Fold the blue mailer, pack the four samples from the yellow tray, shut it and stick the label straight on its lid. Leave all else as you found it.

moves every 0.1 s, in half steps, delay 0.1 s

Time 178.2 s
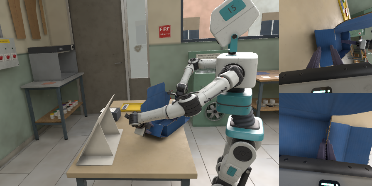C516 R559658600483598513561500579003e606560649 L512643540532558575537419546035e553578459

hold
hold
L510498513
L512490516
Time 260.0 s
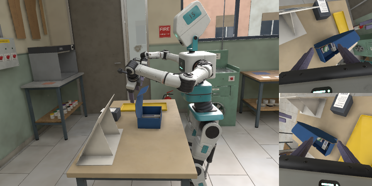C516 R499594650485578440486558580094e560548746 L488594562499579562533442575094e556561494

hold
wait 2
L502502502
hold
hold
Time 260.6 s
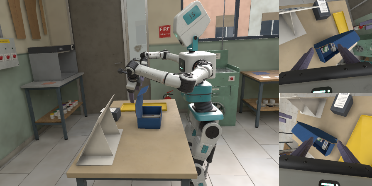C516 R499594650485578440486558580094e560548745 L488594563499578562532442574094e556561494

R498508486 L500506516
R495516471 L500514532500502500500
R495524459500502500500e474494483 L500522546
R494526451500504500500e468494478 L500526552500502500500
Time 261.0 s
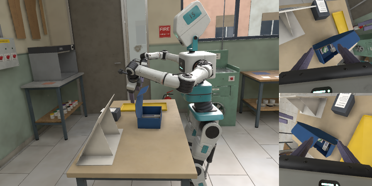C516 R498596646485578440486558580094e558548744 L488596567500579562533442574094e555561495

R494528451e467496476 L501528555502504500500
R495530457500502500500 L500530548
R495530471 L500532532
R498530486 L500532516
